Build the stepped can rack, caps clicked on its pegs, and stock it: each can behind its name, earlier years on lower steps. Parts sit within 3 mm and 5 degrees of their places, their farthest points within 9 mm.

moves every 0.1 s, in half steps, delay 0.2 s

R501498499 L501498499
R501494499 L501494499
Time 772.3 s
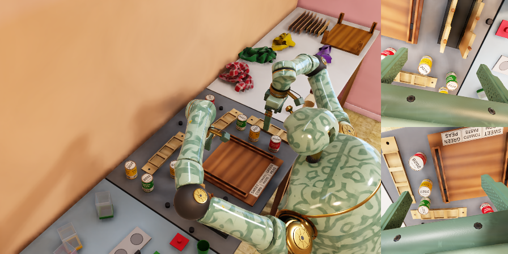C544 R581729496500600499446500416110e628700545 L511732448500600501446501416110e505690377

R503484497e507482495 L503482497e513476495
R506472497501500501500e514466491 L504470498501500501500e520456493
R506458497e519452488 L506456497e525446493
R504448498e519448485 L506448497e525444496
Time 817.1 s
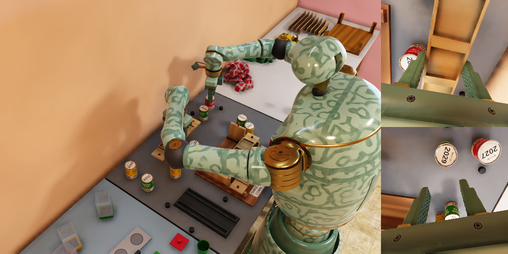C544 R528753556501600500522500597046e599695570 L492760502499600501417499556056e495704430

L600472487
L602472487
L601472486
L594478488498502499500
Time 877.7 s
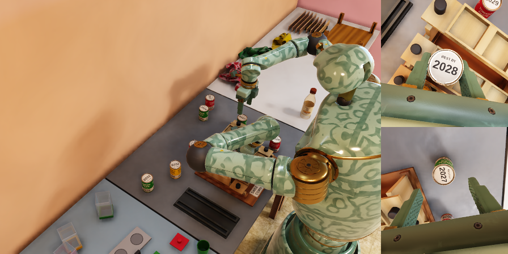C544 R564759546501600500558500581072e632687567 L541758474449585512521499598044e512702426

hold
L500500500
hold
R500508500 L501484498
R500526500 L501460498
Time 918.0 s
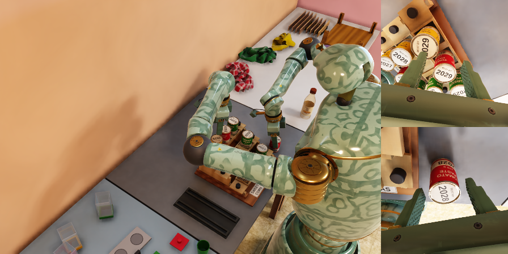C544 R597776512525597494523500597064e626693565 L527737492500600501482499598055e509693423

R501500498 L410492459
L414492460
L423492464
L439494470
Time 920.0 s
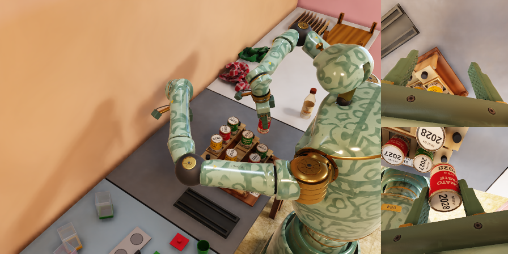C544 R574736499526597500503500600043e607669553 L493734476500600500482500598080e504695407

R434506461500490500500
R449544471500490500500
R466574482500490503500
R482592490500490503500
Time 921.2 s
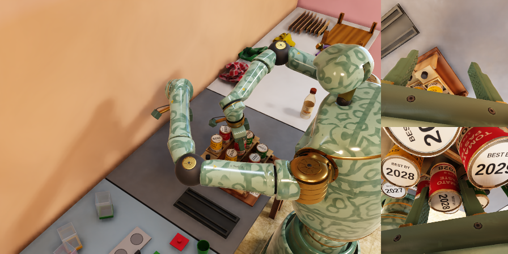C544 R553755487525597505484499599043e587679535 L493734476500600500482500598080e504695407

R499506502498500499500
R500512500
R500516500
R501518498
R501516498
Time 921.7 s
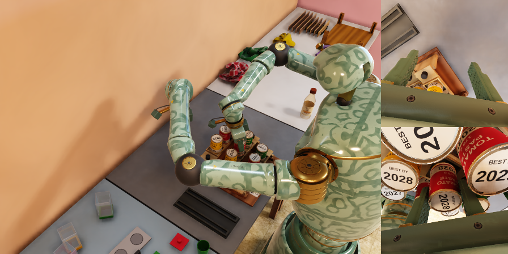C544 R553757487525597504484500599043e586680535 L493734476500600500482500598080e504695407

hold
hold
hold
R502502501500500500511
hold
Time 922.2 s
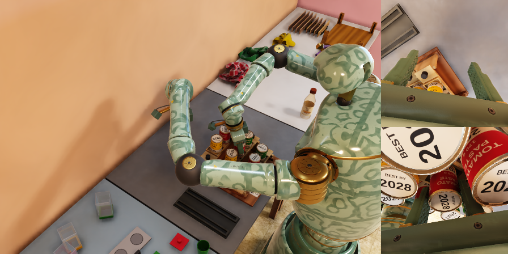C544 R553759487525597504484500599043e586682535 L493734476500600500482500598080e504695407

hold
R501500498
R501486498
R501466498
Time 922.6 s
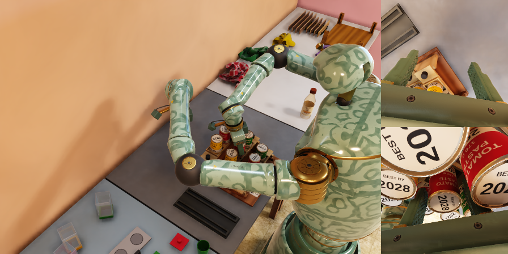C544 R553760487525597504484500599054e586682535 L493734476500600500482500598080e504695407

R502440501500500503500
R503420505499500507500
R512412517498500509500
R522416534498500512500
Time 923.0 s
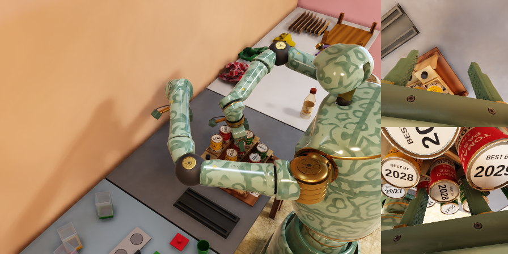C544 R553753487524597504484500599054e587678536 L493734476500600500482500598080e504695407

R532434550498500512500
R542456566498500512500
R550480578498500512525
R553496583497500513500
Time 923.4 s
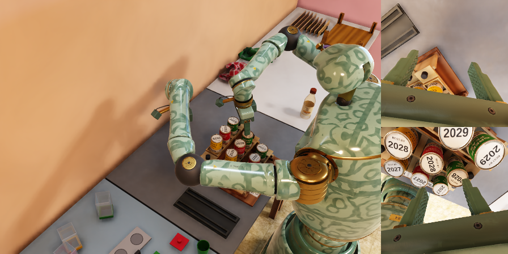C544 R557736494516599503484500599054e597667544 L493734476500600500482500598080e504695407

R552506582498500512500
R551508579498500512500
R545506568499500510500
R535506555499500507500
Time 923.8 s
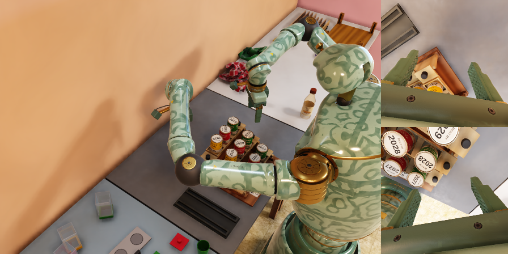C544 R568734511506600500484501599079e617666559 L493734476500600500482500598080e504695407

R523504535500500503500
hold
hold
R501500498500500500500
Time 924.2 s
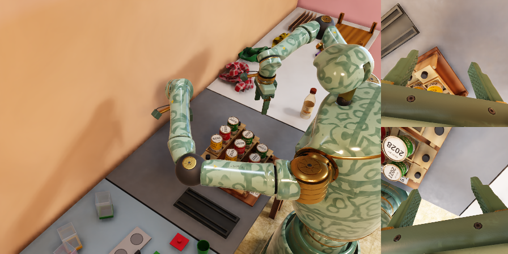C544 R575735523501600499484501599079e633668565 L493734476500600500482500598080e504695407

hold
hold
R500498500
hold
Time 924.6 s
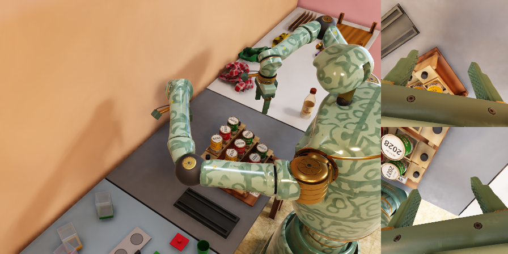C544 R576735524501600499483501599079e634668565 L493734476500600500482500598080e504695407

hold
hold
hold
hold
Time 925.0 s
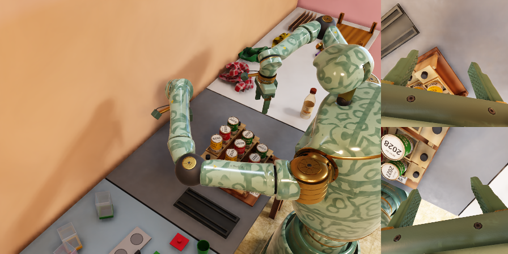C544 R576735524501600499484501599079e634668565 L493734476500600500482500598080e504695407

hold
hold
hold
hold
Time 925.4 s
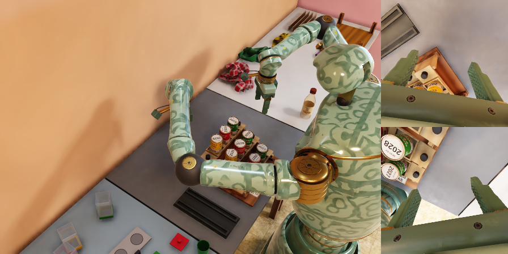C544 R575735524501600499484501599079e634668565 L493734476500600500482500598080e504695407

done
